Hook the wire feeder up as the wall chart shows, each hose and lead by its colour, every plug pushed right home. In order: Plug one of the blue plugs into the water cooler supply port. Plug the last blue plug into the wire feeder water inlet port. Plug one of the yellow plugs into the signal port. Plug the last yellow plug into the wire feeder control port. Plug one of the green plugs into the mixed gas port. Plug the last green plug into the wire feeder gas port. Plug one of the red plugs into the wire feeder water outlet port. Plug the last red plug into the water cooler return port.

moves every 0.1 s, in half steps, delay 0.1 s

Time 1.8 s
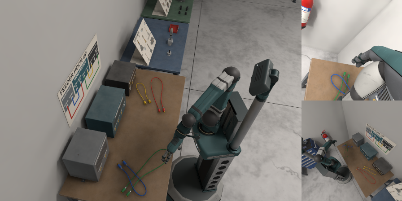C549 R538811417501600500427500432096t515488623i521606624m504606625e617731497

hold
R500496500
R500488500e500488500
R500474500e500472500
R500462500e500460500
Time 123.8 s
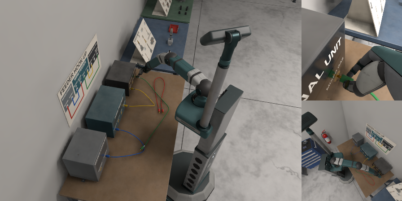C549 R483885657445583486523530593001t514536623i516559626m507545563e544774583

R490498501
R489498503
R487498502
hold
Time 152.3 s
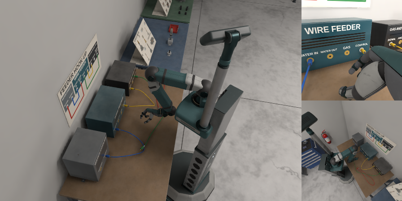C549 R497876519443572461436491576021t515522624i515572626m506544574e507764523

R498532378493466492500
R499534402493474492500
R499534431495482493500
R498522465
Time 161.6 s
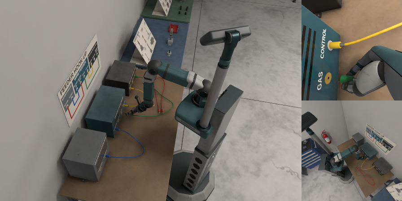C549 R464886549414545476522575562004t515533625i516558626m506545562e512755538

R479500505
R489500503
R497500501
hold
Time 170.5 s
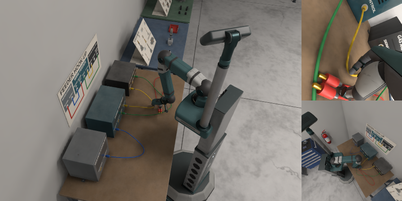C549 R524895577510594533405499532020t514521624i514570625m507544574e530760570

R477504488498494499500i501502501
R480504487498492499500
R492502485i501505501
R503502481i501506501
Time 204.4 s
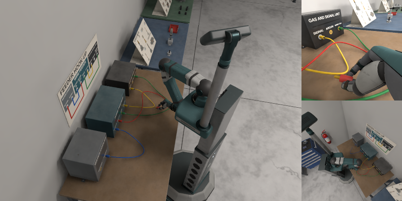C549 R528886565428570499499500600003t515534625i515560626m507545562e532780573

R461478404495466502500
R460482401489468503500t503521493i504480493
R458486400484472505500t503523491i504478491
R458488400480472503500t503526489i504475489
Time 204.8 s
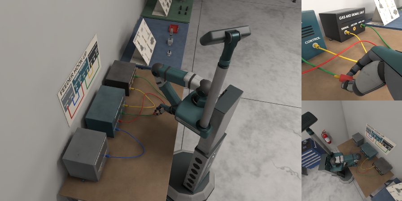C549 R519881542430568477473505596003t516534624i517560627m507545562e515777551

R458490400478474502500t503528488i503471487
R457492399477476501500t504530486i505469485
R456492401476478498500
R453494402477480497500
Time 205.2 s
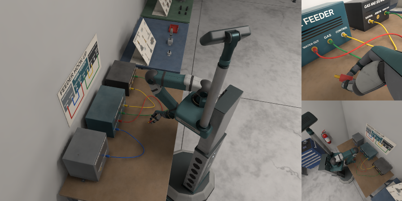C549 R510879520436562455456519588002t516535624i515560626m507545562e508770527

R450496403476482494500
R448496404476486494500
R445496404477488492500
R444498406478492490500
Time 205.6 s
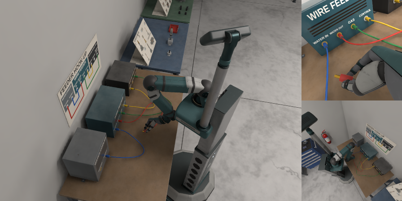C549 R499878499445554437447536577002t516535624i515560626m507545562e507761506

R447498405477494488500
R448498404478496486500
R453500402477500483500
R458502400475504482500
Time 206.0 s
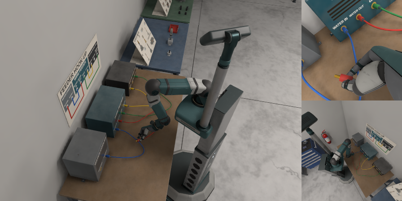C549 R488878478452548427449553568002t516535624i515560626m507545562e512753490

R461502399476508480500
R459504399477510479500
R453504402477514479500
R447506405478518477500
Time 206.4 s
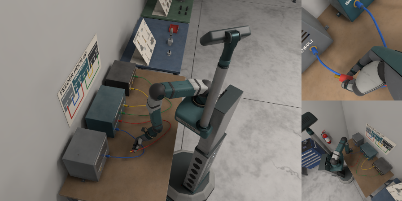C549 R479878456453541422462571560002t516535624i515560626m507545562e517750478

R440506409481520476500
R436508413481524476500
R429512421481528476500
R423514429484532475500
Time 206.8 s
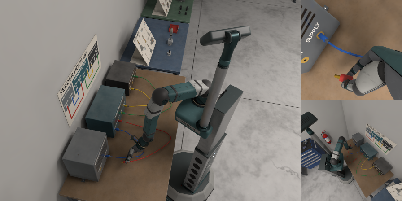C549 R465880437447538424485584552002t516535624i515560626m507545562e520753471

R415518447484538475500
R411518468486540476500
R422518492489534483500
R441514509492526489500
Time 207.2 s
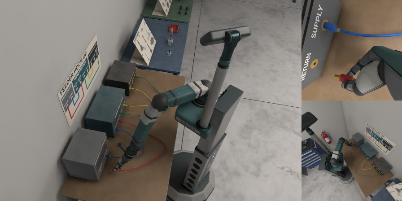C549 R446884427434540436514590542002t516535624i515560626m507545562e518763470

R468508512497514494500
Rt503527488i505472487
R499498502t502519493i504479492
Rt501514496i502484495
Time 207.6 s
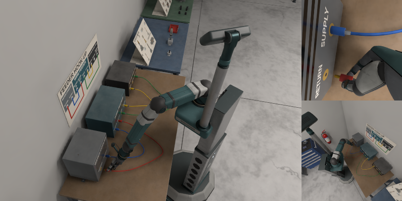C549 R440886429431541441521590538002t516535624i516560626m507545562e517766471

Rt501514495
Rt502515495
hold
hold
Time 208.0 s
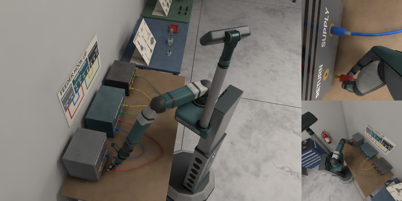C549 R440886429431541441521590538003t515535624i515561627m507545562e517766471

hold
hold
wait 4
R515500497
R528500495500498500500
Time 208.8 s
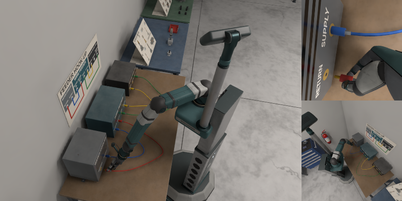C549 R441886429431541441521590538003t515535624i515561627m507545562e518766470

R526498494499496502500
R515498497498498504500
R486500504498502504500
R461500509499504502500
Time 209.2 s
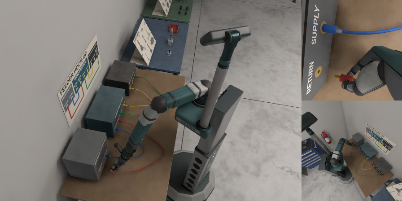C549 R445885428431540440519591538003t515535624i515561627m507545562e518764469

R459500509500504500500
R471500507500504500500
hold
R496498503
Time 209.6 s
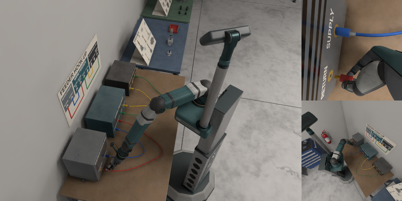C549 R437885430429539441520591537003t515535624i515561627m507545562e517768471

hold
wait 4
R498498499
R496498500
R493500501
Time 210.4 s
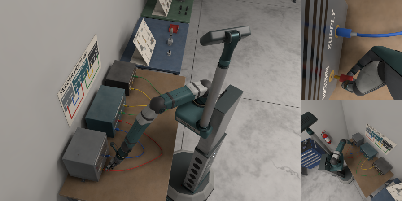C549 R437885430429539442520591537003t515535624i515561627m507545562e517768472

R492500502
R492500502
R492500502
R494500503501500498500
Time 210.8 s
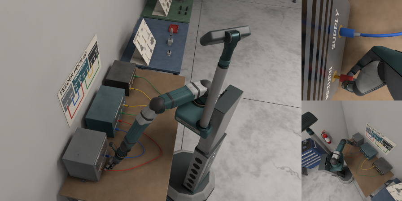C549 R435885430429539442520591537003t515535624i515561627m507545562e516769472

R492498502
R493498501500500500500
Rt504518494i503480493
Rt504520492i504477491
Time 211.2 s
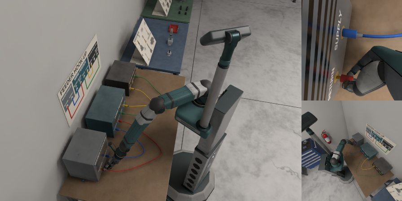C549 R434885430429540442520590538003t514535624i515561627m507545562e516770472

Rt505523491i505474490
Rt506529487i506469485
R494496499500498504500t507533484i508464482
R488494501500496509500t507534483i508464481
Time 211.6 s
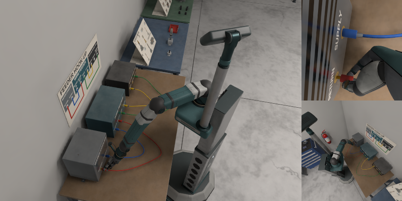C549 R434885430429539442519591538002t515536624i515560626m507545562e516770472

R486494501499496511500
R487494500498498508500
R484492500498498508500
R481492501498498508500
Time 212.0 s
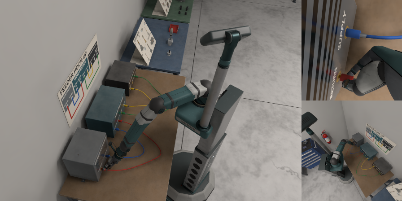C549 R433885430429535440513592538001t516537624i515561627m507545562e516770473

R479492500499498506500t505532484
R478492502
R476492503500500504500
R477492501
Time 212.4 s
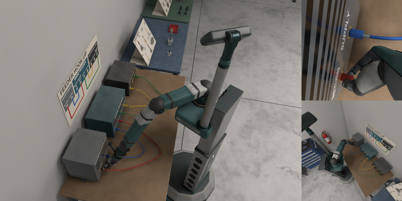C549 R431885431429534439511592538001t516537623i515561627m507545562e516771473

hold
R481492501t504531485i508462480
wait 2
R491498500499500502500t503516494i504479493
R501502498500500500500t501500500i500499500
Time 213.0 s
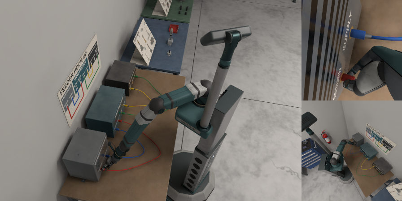C549 R431885431429534439511592538001t514537623i515562627m507545562e516771473

R503502499t500498500i500502500
R503502499t500497500i499504500
Rt500491500i499510499m500500502
R501500498t500485500i500512498m500497504
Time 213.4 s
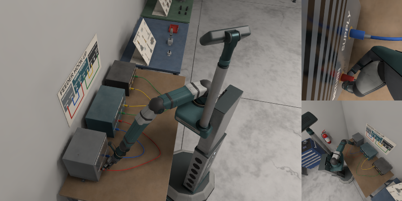C549 R432885431429534439511592538006t515533624i515565627m507545562e516771473

R501500498t500488500i500507498m500500506
Rt500494500i500502499m500500506
R504498502i500498500m500500506
R505496507m500500505
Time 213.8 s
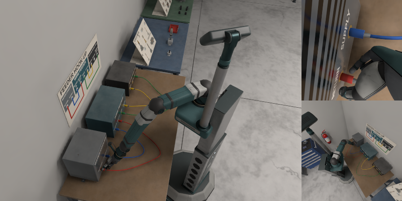C549 R432885430429534439511592538023t515521624i515573625m507544569e516771473

R510492515m500500504
R515490519
R517486523500502500500
R525484525
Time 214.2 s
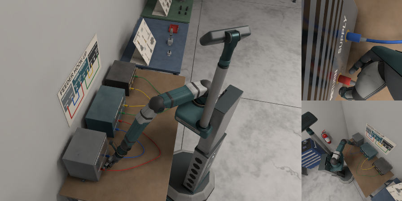C549 R434884433428534439511592538022t515521624i515572625m507544574e516766474

R541472513500500500500
R555458500500496500500
R546434495500496500500
R528414495
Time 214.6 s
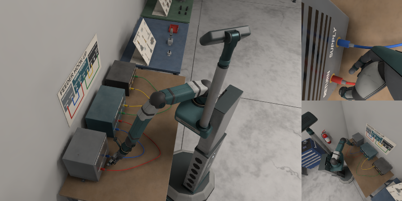C549 R442878436429534439511592538021t515521624i515572625m507544574e517757474

R529404493500496500500
R540406490500494500500
R546408486500494500500
R545412484500494500500
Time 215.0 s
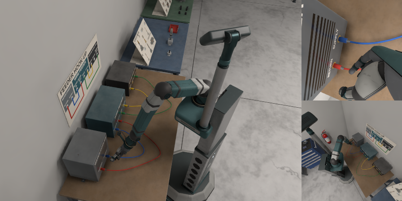C549 R451857434431534436510592539021t515521624i515572625m507544574e526734475

R540426485500494500500
R529444488
R515470492500498500500
hold
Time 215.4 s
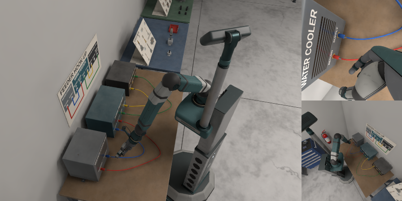C549 R458842432433534434508592539021t515521624i515572625m507544574e533723476

hold
hold
hold
hold
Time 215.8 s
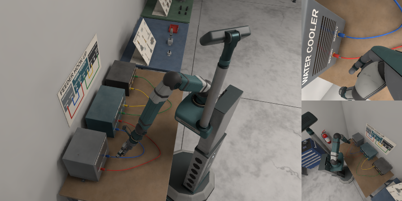C549 R459842432433534434508592539021t515521624i515572625m507544574e533723476

hold
hold
hold
hold
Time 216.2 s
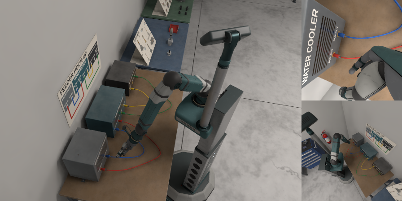C549 R459842431433534434508592539021t515521624i515572625m507544574e533723476

hold
hold
hold
hold
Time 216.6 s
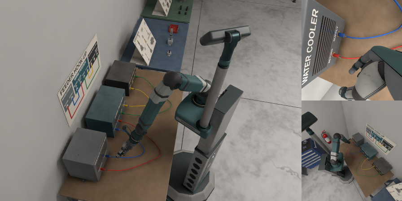C549 R459842431433534434508592539021t515521624i515572625m507544574e533723476

done
